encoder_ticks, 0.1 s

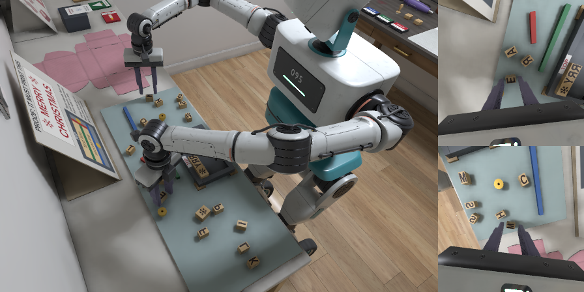R joints 108 69 -112 95 -84 85 136, 454 -417 864, 0 0 -100, 93 -36 0, 40. L joints 101 1 -117 54 -65 76 165, 566 24 836, 0 0 -100, -89 -46 0, 40. Torso joints 288. Base. Camera 692 503 1626, -35 -56 -75, -88 47 7
3282,2835,779,3133,1094,3016,3590,40,3196,2056,715,2666,1312,2908,3928,40,288,0,0,2048

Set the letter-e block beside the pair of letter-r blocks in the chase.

3282,2835,779,3133,1094,3016,3590,40,3196,2056,715,2666,1312,2908,3928,23,288,0,0,2048
